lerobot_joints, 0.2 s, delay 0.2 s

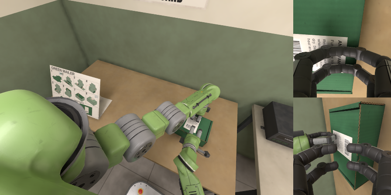R joints -40 -31 32 98 -24 -67 -112, 497 -32 133, 86 -1 -52, -52 0 -86, 14, tips 18 -15 130, 18 15 131, -18 15 131, -18 -15 131. L joints -21 53 3 28 32 -102 -127, 640 -12 80, 0 0 -100, 100 1 0, 0, tips 18 6 129, 18 -4 129, -18 -5 130, -18 5 130. Torso joints 752. Base. Camera 99 39 814, 55 33 -77, 51 -86 0
{"right_j1.pos": -40.1, "right_j2.pos": -30.5, "right_j3.pos": 32.1, "right_j4.pos": 98.4, "right_j5.pos": -23.8, "right_j6.pos": -66.6, "right_j7.pos": -111.8, "right_grip.pos": 11, "right_thumb_x.pos": 18.2, "right_thumb_y.pos": -15.1, "right_thumb_z.pos": 130.3, "right_index_x.pos": 18.4, "right_index_y.pos": 15.2, "right_index_z.pos": 130.6, "right_middle_x.pos": -18.4, "right_middle_y.pos": 15.3, "right_middle_z.pos": 130.8, "right_ring_x.pos": -18.4, "right_ring_y.pos": -14.9, "right_ring_z.pos": 130.6, "left_j1.pos": -20.5, "left_j2.pos": 53.4, "left_j3.pos": 3.5, "left_j4.pos": 27.9, "left_j5.pos": 31.5, "left_j6.pos": -101.9, "left_j7.pos": -127.3, "left_grip.pos": 0, "left_thumb_x.pos": 17.7, "left_thumb_y.pos": 6.1, "left_thumb_z.pos": 129.2, "left_index_x.pos": 18.4, "left_index_y.pos": -3.5, "left_index_z.pos": 129.3, "left_middle_x.pos": -18.4, "left_middle_y.pos": -4.8, "left_middle_z.pos": 129.7, "left_ring_x.pos": -18.4, "left_ring_y.pos": 5.1, "left_ring_z.pos": 129.9, "t1.pos": 752.0, "forward.pos": 0.0, "left.pos": 0.0, "turn_left.pos": 0.0}

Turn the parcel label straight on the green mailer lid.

{"right_j1.pos": -29.0, "right_j2.pos": -34.1, "right_j3.pos": 42.1, "right_j4.pos": 102.0, "right_j5.pos": 1.7, "right_j6.pos": -83.0, "right_j7.pos": -126.4, "right_grip.pos": 11, "right_thumb_x.pos": 18.2, "right_thumb_y.pos": -15.5, "right_thumb_z.pos": 130.0, "right_index_x.pos": 18.4, "right_index_y.pos": 15.2, "right_index_z.pos": 130.6, "right_middle_x.pos": -18.4, "right_middle_y.pos": 15.8, "right_middle_z.pos": 130.8, "right_ring_x.pos": -18.4, "right_ring_y.pos": -14.3, "right_ring_z.pos": 130.3, "left_j1.pos": -20.6, "left_j2.pos": 54.1, "left_j3.pos": 2.7, "left_j4.pos": 27.2, "left_j5.pos": 31.2, "left_j6.pos": -101.4, "left_j7.pos": -127.5, "left_grip.pos": 0, "left_thumb_x.pos": 18.6, "left_thumb_y.pos": 4.2, "left_thumb_z.pos": 126.6, "left_index_x.pos": 18.4, "left_index_y.pos": 2.6, "left_index_z.pos": 124.7, "left_middle_x.pos": -18.4, "left_middle_y.pos": 3.2, "left_middle_z.pos": 124.1, "left_ring_x.pos": -18.4, "left_ring_y.pos": -2.9, "left_ring_z.pos": 124.3, "t1.pos": 751.8, "forward.pos": 0.1, "left.pos": -0.1, "turn_left.pos": 0.0}
